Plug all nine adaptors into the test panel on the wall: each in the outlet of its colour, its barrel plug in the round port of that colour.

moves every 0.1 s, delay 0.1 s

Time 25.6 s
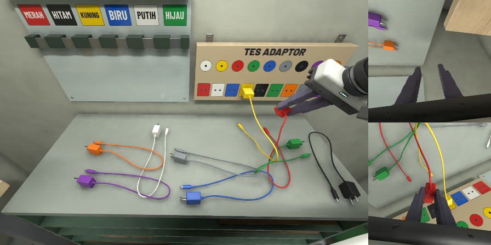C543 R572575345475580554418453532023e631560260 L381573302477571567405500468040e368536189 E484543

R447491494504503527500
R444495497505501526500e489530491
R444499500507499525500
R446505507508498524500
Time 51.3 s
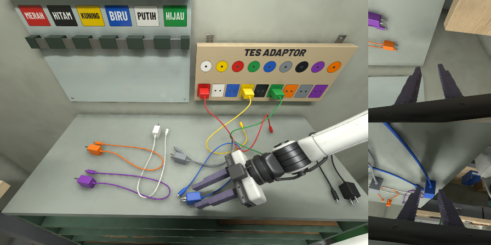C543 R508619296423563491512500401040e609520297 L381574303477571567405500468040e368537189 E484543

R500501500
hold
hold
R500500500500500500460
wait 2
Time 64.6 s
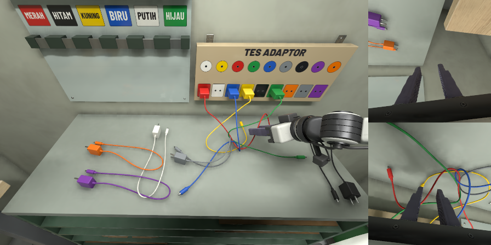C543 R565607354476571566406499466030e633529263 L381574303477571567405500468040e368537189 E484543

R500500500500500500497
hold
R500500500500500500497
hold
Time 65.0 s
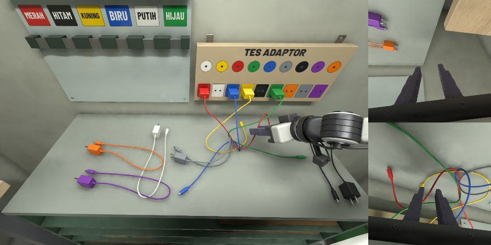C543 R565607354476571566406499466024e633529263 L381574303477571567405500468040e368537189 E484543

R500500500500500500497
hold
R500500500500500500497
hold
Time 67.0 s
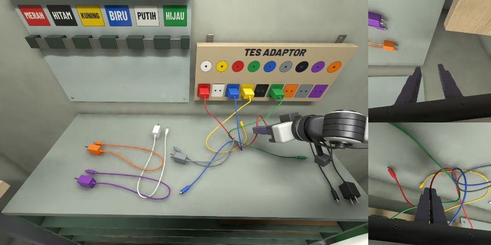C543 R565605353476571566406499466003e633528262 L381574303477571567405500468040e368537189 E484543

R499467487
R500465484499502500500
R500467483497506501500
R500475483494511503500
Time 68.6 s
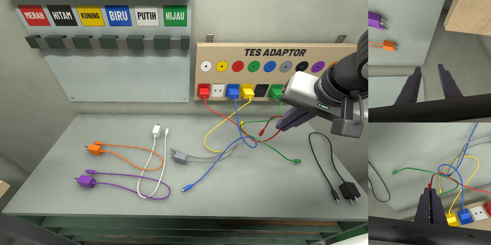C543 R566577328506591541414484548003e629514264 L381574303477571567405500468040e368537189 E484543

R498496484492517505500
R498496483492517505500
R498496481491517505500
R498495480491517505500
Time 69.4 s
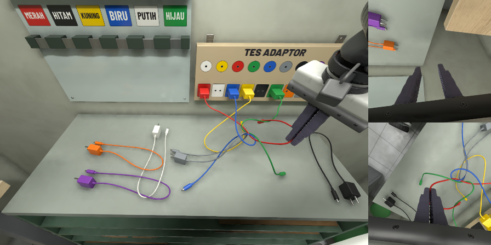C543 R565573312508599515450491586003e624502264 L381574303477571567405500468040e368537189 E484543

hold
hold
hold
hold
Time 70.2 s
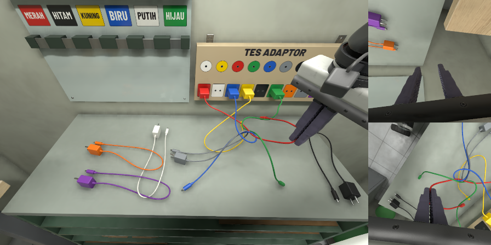C543 R565570310508599513452492587003e624500262 L381574303477571567405500468040e368537189 E484543

R498475502498510501500
R497478503497515501500
R496481503497518501500
R495483504497519501500
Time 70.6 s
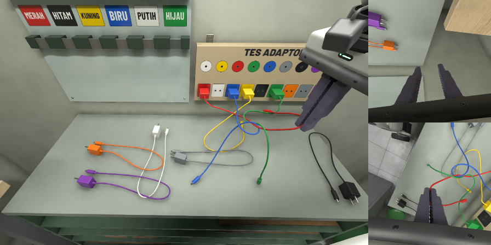C543 R564559311508599509468494595003e620493261 L381574303477571567405500468040e368537189 E484543

R495484504497518502500
R494485505498518502500
R494485506498516501500
R494486506498514501500
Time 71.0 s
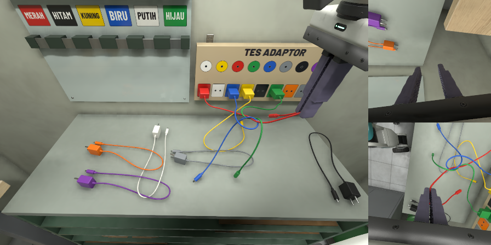C543 R561552313507600503496498600003e613486262 L381574303477571567405500468040e368537189 E484543

R496489505499510501500
R497492503499506501500
R498495502
hold
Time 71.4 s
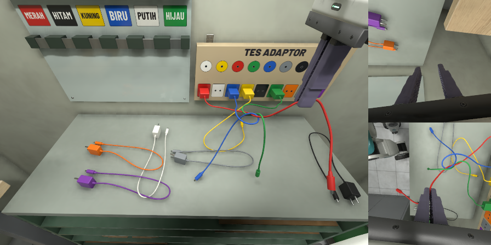C543 R559548315506600499509500600003e609482263 L381574303477571567405500468040e368537189 E484543

hold
hold
hold
hold
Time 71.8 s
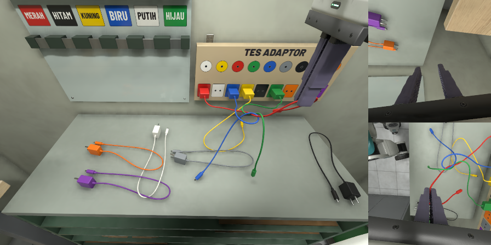C543 R559548315506600499509500600003e608482263 L381574303477571567405500468040e368537189 E484543

hold
hold
hold
hold
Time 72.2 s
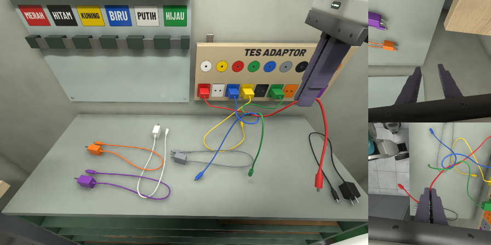C543 R559548315506600499509500600003e608482263 L381574303477571567405500468040e368537189 E484543

hold
hold
hold
hold
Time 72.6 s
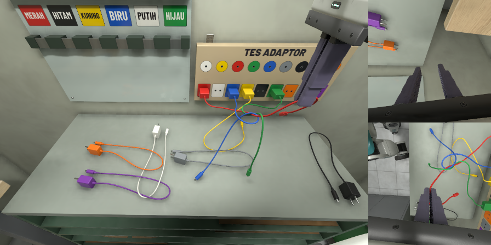C543 R559548315506600499509500600003e609482263 L381574303477571567405500468040e368537189 E484543

hold
hold
hold
hold
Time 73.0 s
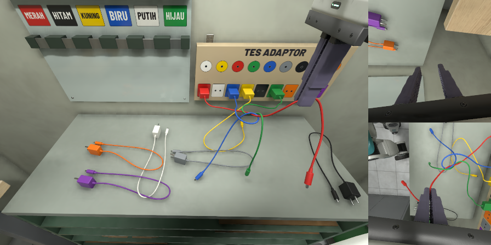C543 R559548315506600499509500600003e609482263 L381574303477571567405500468040e368537189 E484543

hold
hold
hold
hold
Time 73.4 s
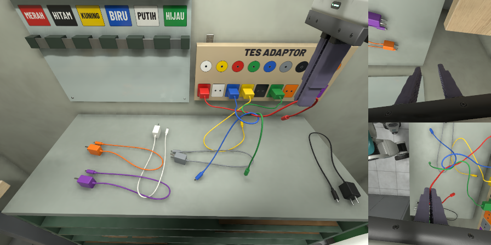C543 R559548315506600499509500600003e609482263 L381574303477571567405500468040e368537189 E484543

hold
hold
hold
hold
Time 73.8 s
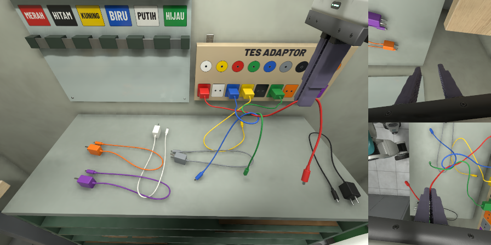C543 R559548315506600499509500600003e609482263 L381574303477571567405500468040e368537189 E484543

hold
hold
hold
hold
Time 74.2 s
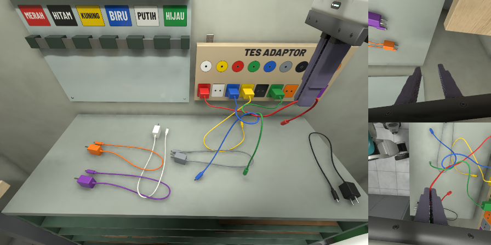C543 R559548315506600499509500600003e609482263 L381574303477571567405500468040e368537189 E484543

hold
hold
hold
hold
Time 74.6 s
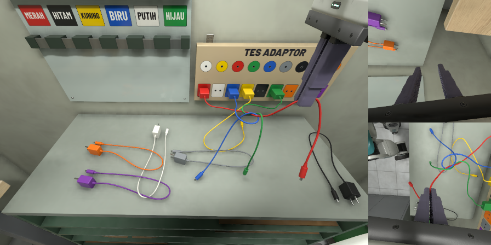C543 R559548315506600499509500600003e609482263 L381574303477571567405500468040e368537189 E484543

hold
hold
hold
hold
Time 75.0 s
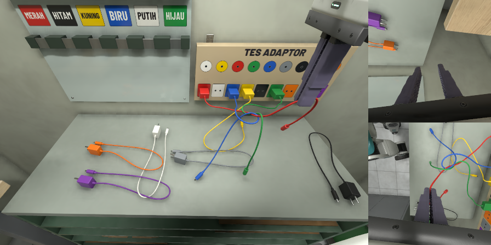C543 R559548315506600499509500600003e609482263 L381574303477571567405500468040e368537189 E484543

hold
hold
hold
hold
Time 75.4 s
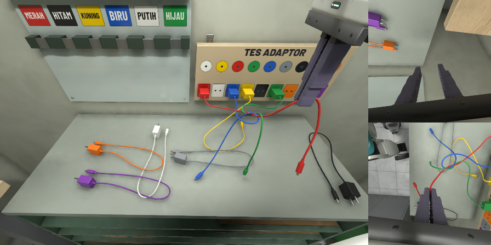C543 R559548315506600499509500600003e609482263 L381574303477571567405500468040e368537189 E484543

hold
hold
hold
hold
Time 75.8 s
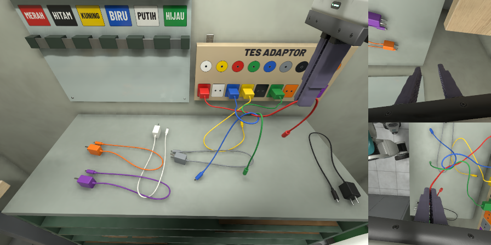C543 R559548315506600499509500600003e609482263 L381574303477571567405500468040e368537189 E484543

hold
hold
hold
hold
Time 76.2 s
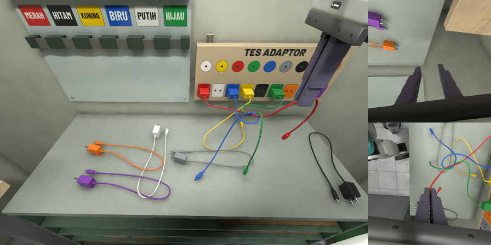C543 R559548315506600499509500600003e609482263 L381574303477571567405500468040e368537189 E484543

hold
hold
hold
hold
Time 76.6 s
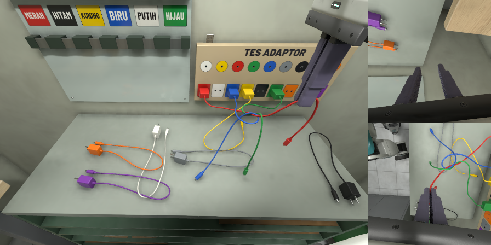C543 R559548315506600499509500600003e609482263 L381574303477571567405500468040e368537189 E484543

hold
hold
hold
hold
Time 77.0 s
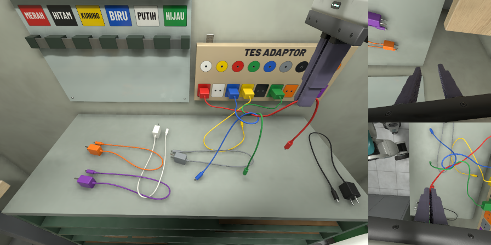C543 R559548315506600499509500600003e609482263 L381574303477571567405500468040e368537189 E484543

hold
hold
hold
hold
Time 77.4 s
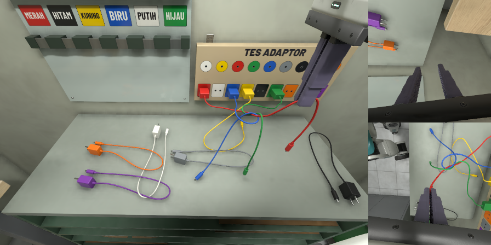C543 R559548315506600499509500600003e609482263 L381574303477571567405500468040e368537189 E484543

hold
hold
hold
hold
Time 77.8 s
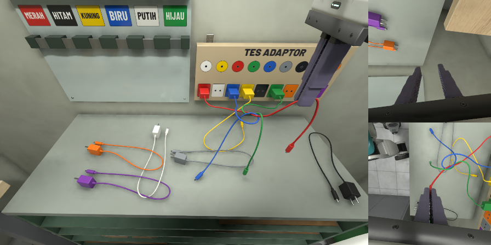C543 R559548315506600499509500600003e609482263 L381574303477571567405500468040e368537189 E484543

hold
hold
hold
R504506500
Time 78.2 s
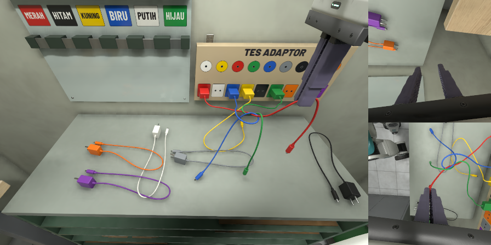C543 R559548315506600499509500600003e609482263 L381574303477571567405500468040e368537189 E484543

R509512500
R514520501
R517526502
R520530502
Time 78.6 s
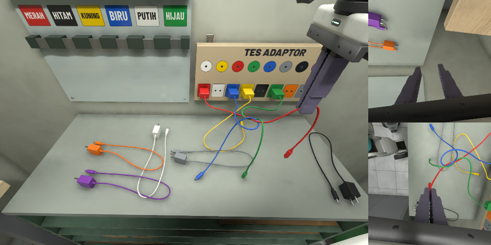C543 R564554316506600499509500600003e612485263 L381574303478571567405500468040e368537189 E484543

R521531502
R521532502
R520532502
R518533502
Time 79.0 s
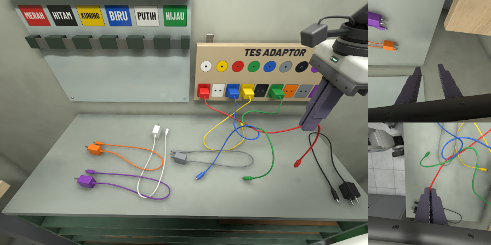C543 R573568317506600499509500600003e620494263 L381574303478571567405500468040e368537189 E484543

R515534503500501499500
R509535504
R504536504500501499500
R498537504501502499500
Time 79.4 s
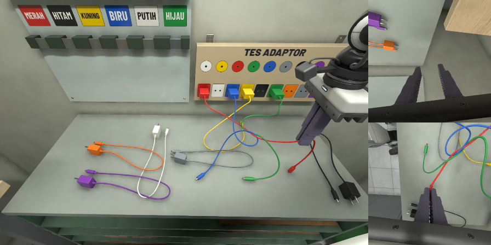C543 R578584318506600499510501600003e624502265 L381574303477571567405500468040e368537189 E484543

R492536505501502500500
R485533506500502500500
R481531507500502500500
R478529506501502500500
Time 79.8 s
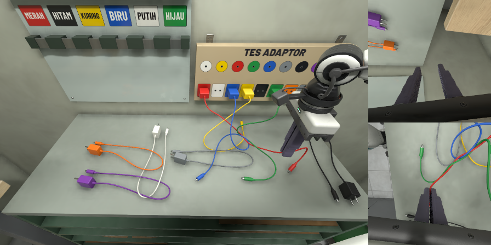C543 R574599321507600499513500599003e621504273 L381574303477571567405500468040e368537189 E484543

R476528506501502500500
R474527506501502501500
R475526506500502501500
R478523505500502501500
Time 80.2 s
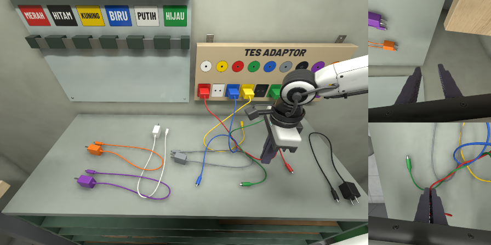C543 R563612323508600499516500599003e611503287 L381574303477571567405500468040e368537189 E484543

R481520505
R486515504
R490510502
R495504501
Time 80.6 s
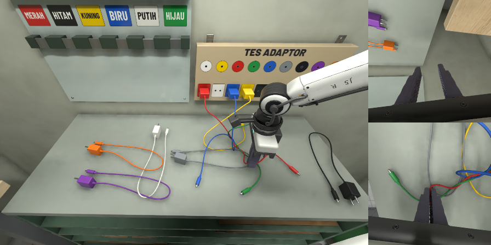C543 R556620324507600498517500598003e601504297 L381574303477571567405500468040e368537189 E484543

hold
hold
hold
hold
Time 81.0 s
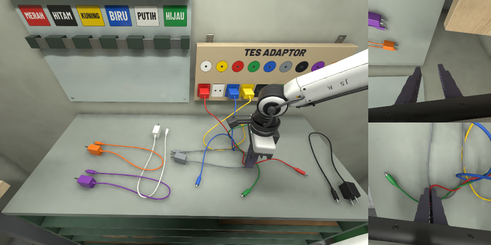C543 R555621325507600499517500599003e600504298 L381574303477571567405500468040e368537189 E484543

hold
R500500500500500500527
hold
hold
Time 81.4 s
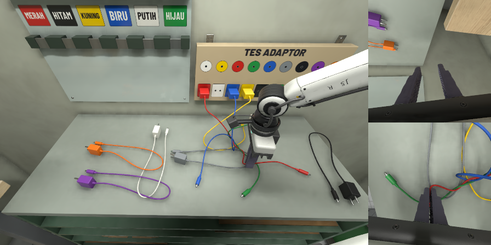C543 R555621325507600499517500599003e600504298 L381574303477571567405500468040e368537189 E484543

hold
hold
hold
hold
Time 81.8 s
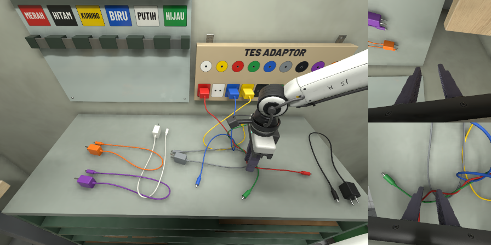C543 R555621325507600499517500599030e600504298 L381574303477571567405500468040e368537189 E484543

hold
hold
R500490500500500500510
R501479500500501500500
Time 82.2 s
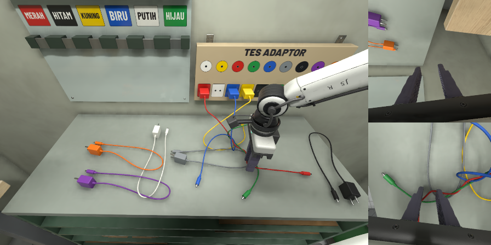C543 R555620324507600499517500599030e600504298 L381574303477571567405500468040e368537189 E484543

R509467497499504499500
R519461494496508497500
R531469490493515495500
R540480487490521493500
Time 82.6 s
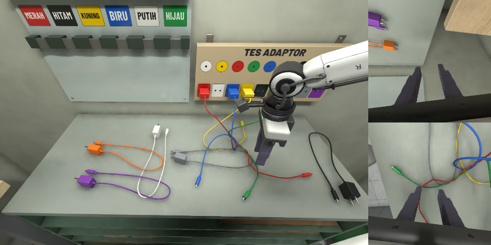C543 R561606323509599495526502596040e606500290 L381574303478571567405500468040e368537189 E484543

R543489486489524492500
R541494487489525492500
R539497487488525491500
R537498487488525491500
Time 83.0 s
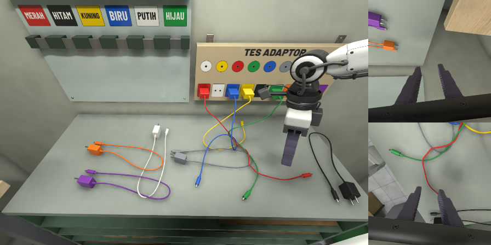C543 R579601317514596475560512579040e611500284 L381574303478571567405500468040e368537189 E484543

R535498487489525491500
R534497487489525491500
R534497488488525492500
R534498488488525492500
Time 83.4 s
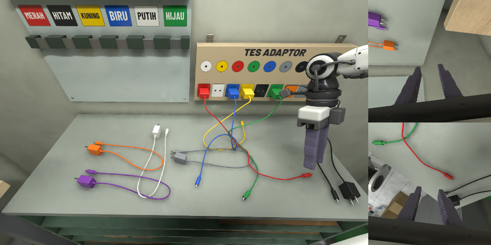C543 R594600312512588453586514548040e613502285 L381574303478571567405500468040e368537189 E484543

R535498488489524491500
R536497488489524491500
R538498488490524492500
R539502488490522493500
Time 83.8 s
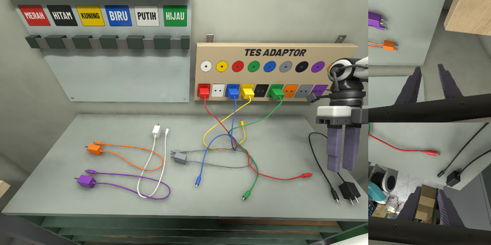C543 R610599307500577437599508510040e614506286 L381574303478571567405500468040e368537189 E484543

R536508489492517494500
R530513491495511495500
R517516495497505497500
R506516499
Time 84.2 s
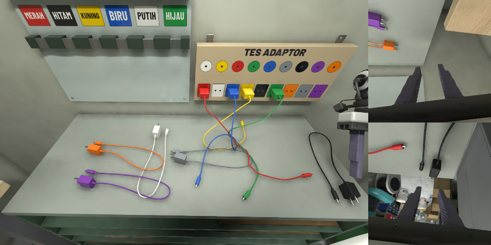C543 R624603303490571430599500486040e616514288 L381574303477571567405500468040e368537189 E484543

R501510501
R500503501501500500500
hold
hold
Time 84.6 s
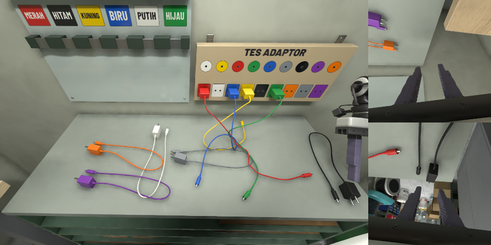C543 R625606303490570430599500486040e616517289 L381574303477571567405500468040e368537189 E484543

R500507500502501499500
R501514501504503499500
R501521502508505499500
R501525502509506498500
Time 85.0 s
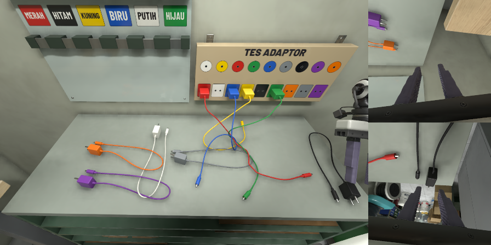C543 R625610303489574433598499482040e617518288 L381574303477571567405500468040e368537189 E484543

R500524502506504499500
R500521501503502500500
R500516501
R500510500
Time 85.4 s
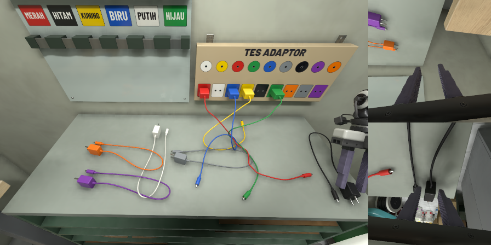C543 R625620303486579440597500477040e620521286 L381574303477571567405500468040e368537189 E484543

R500505500
hold
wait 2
R500500500500500500460
hold
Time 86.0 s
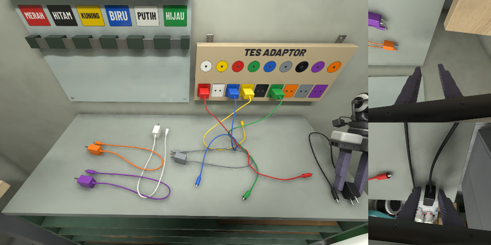C543 R625622304486579440597500477040e620523287 L381574303477571567405500468040e368537189 E484543

hold
hold
hold
hold
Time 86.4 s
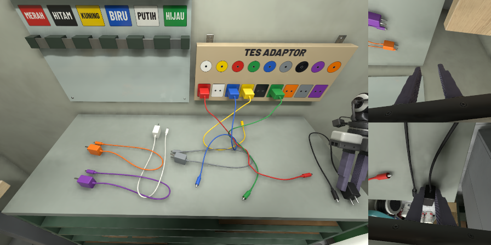C543 R625622304486579440597500477023e620523287 L381574303477571567405500468040e368537189 E484543

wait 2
R500489500
R499477500500501500500
R492467501501506499500
R484464503502513498500
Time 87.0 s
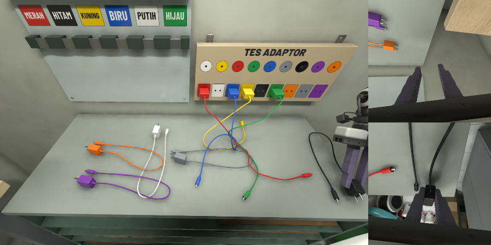C543 R625616304485579441597500475023e621520285 L381574303477571567405500468040e368537189 E484543

R475468506503520498500
R469475509504526499500
R467479511503529500500
R467481511501530501500
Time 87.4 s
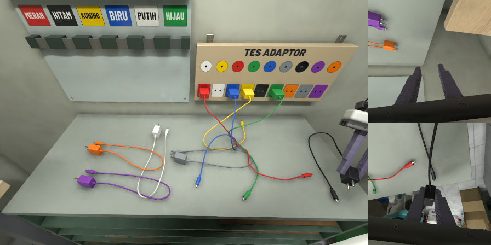C543 R613603307469583453584500445023e623510275 L381574303477571567405500468040e368537189 E484543

R468482512500530502500
R469482513499530503500
R470482514497530504500
R472482515496530505500
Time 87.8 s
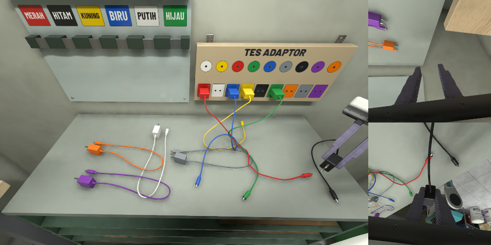C543 R599595312449582472550501414023e623503268 L381574303477571567405500468040e368537189 E484543

R473482515495529506500
R474483515494529508500
R476483516493528509500e497490491
R478484517492527510500e497491492
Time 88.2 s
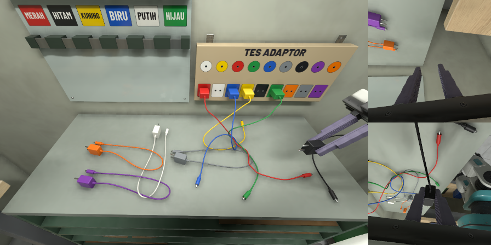C543 R587587319433574492507496400023e622497262 L381574303477571567405500468040e368537189 E484543

R478485517491526511500
R479486517490526513500
R482488518489525514500
R484489519489524515500
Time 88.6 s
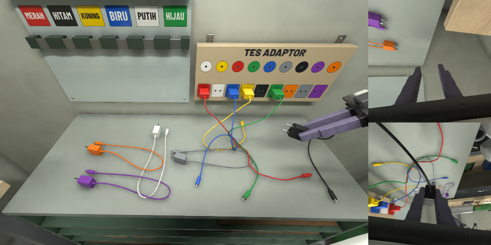C543 R578581326422561511470479407023e621495259 L381574303477571567405500468040e368537189 E484543

R485492520488523516500
R487494520487522517500
R490496521487520518500
R492498522486519519500
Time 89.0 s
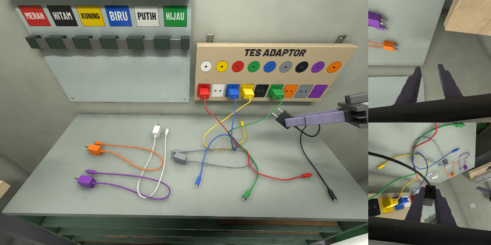C543 R572578335416545529449452428023e623497258 L381574303477571567405500468040e368537189 E484543

R495502524486518520500
R498505524486517520500
R501507524485516521500
R504509524485515522500
